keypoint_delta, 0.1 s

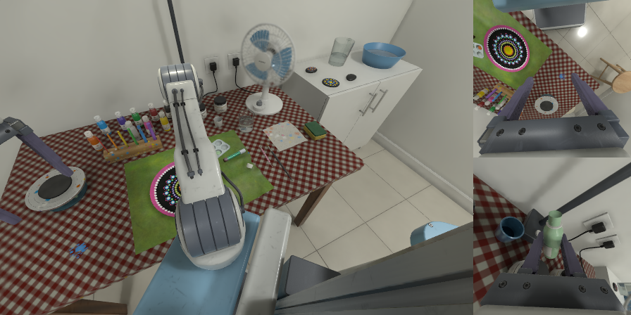R -232 533 878, -10 44 89, 61 -68 40, 32. L -320 270 155, 0 100 0, -34 0 -94, 80. Camera 631, 0 76 64, 100 0 0

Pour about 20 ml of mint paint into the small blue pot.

R501502500504496503495505498 L500500500
